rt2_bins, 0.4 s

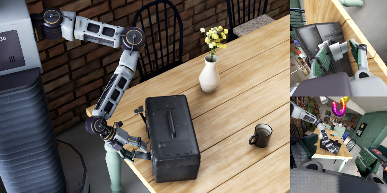R 509 -96 501, 1 100 -7, 100 0 3, 112. L 520 465 112, 29 65 -70, -17 -69 -71, 72. Camera 1695 103 1621, -68 23 -69, 34 94 -2

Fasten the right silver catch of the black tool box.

0 128 128 128 128 128 128 0 140 125 128 128 127 128 92
